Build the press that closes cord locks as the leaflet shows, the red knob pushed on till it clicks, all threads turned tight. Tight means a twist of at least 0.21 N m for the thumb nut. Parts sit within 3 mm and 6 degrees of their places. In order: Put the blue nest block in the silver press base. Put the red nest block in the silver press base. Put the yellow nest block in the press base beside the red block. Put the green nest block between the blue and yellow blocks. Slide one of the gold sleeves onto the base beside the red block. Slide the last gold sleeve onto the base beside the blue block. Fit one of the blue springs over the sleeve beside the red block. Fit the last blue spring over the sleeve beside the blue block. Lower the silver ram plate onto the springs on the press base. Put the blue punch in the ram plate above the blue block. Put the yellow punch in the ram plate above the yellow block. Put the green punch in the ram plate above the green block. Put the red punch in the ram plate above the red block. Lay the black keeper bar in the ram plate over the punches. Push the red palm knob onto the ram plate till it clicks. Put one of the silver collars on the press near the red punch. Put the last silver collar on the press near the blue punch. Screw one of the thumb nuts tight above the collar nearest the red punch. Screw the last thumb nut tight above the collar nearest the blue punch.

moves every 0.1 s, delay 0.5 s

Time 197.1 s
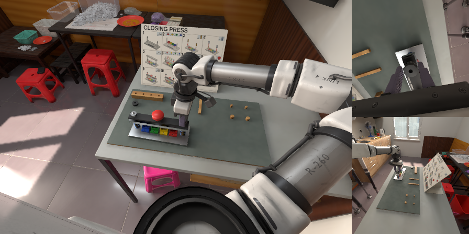C551 R506625344500600500473500404035e577547291

R500501500500442500500
R500500500500442500500
R500500500500442500500
R500500500500442500500e504516501
R500501500500442500500
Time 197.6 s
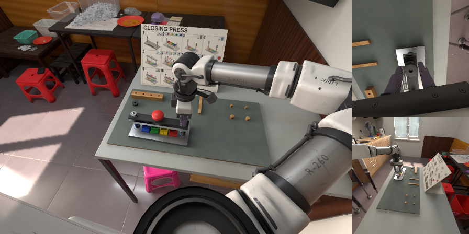C551 R506625344500600500502500400035e578550292

R500500500500442500500
R500500500501442500500
R500500500501442500500
R500501500500442500500
R500500500500442500500
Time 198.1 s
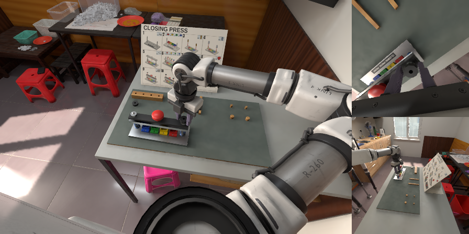C551 R506625344500600499586500448035e580557293

R500500500500442500500e501511501
R500500500500442500500
R500500500500442500500
R500500500500442500500
R500501500500442500500
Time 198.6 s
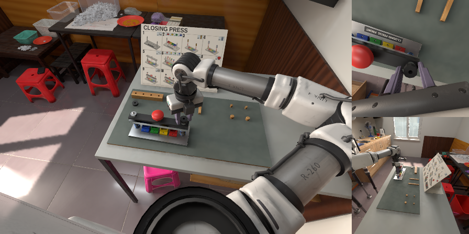C551 R506625344500600500590500545035e581562293

R500501500500442500500e499509502
R500500500500442500500
R500500500500441500500
R500500500500441500500
R500500500500442500500
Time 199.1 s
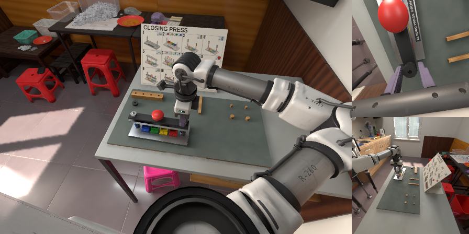C551 R506625344500600500510500599035e581566293

R500500500500442500500
R500500500500442500500
R500501500500442500500e499509502
R500500500500442500500
R500500500500446500500
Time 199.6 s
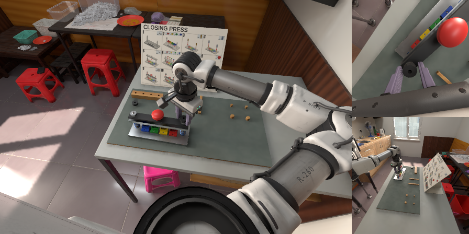C551 R506624344500600500421500561035e581570294

R500500500500464500500
hold
hold
R500500500500500500484
hold
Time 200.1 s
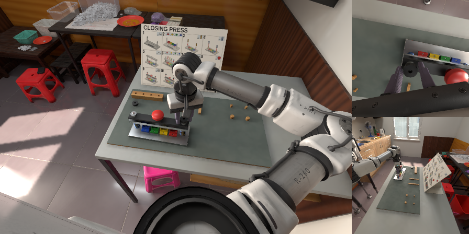C551 R506625344500600499406499466035e581574294

hold
hold
hold
hold
R500500500500504500500
R500500500500521500490
